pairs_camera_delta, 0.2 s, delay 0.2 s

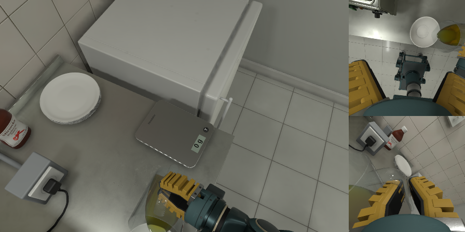R -15 146 484, -83 -40 40, 14 -83 -54, 7. L -71 283 258, -1 45 89, 44 -80 41, 87. Camera 1531, 1 -45 -89

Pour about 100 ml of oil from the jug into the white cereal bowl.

R: position x=-4 y=+10 z=-9 rotation rx=+5.5 ry=+1.5 rz=-0.3 grip=-5 | L: position x=+0 y=+0 z=+0 grip=+1
